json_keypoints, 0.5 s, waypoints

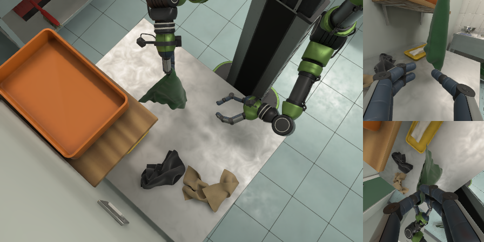R 418 -123 1206, 17 20 -97, -71 -65 -26, 0, tips 0 -6 144, 12 2 146, -12 2 147. L 348 63 1005, 59 -76 -27, -79 -62 0, 31, tips 0 25 146, 12 -23 146, -12 -23 146. Base. Camera 729 210 2141, -21 -19 -96, -66 75 0
{"right": {"points": [397.2, -146.8, 1322.0, 424.7, -116.7, 1208.7, 410.4, -129.7, 1203.6], "thumb": [0.0, -5.8, 144.1], "index": [11.5, 1.5, 146.3], "middle": [-11.5, 2.2, 147.3]}, "left": {"points": [276.3, 154.2, 1038.3, 327.7, 47.7, 1005.5, 367.5, 79.1, 1005.4], "thumb": [0.0, 24.5, 145.5], "index": [11.5, -23.1, 146.4], "middle": [-11.5, -23.4, 146.3]}, "base": [0.0, 0.0, 0.000]}

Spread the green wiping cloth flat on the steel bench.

{"right": {"points": [398.4, -141.3, 1327.1, 425.9, -113.7, 1213.1, 412.0, -127.2, 1208.3], "thumb": [0.0, 17.7, 129.7], "index": [11.5, -19.1, 135.0], "middle": [-11.5, -19.1, 135.3]}, "left": {"points": [276.3, 147.5, 1017.0, 327.2, 40.5, 985.5, 367.2, 71.5, 985.4], "thumb": [0.0, 24.4, 145.6], "index": [11.5, -23.0, 146.5], "middle": [-11.5, -23.5, 146.2]}, "base": [0.1, 0.0, 0.000]}
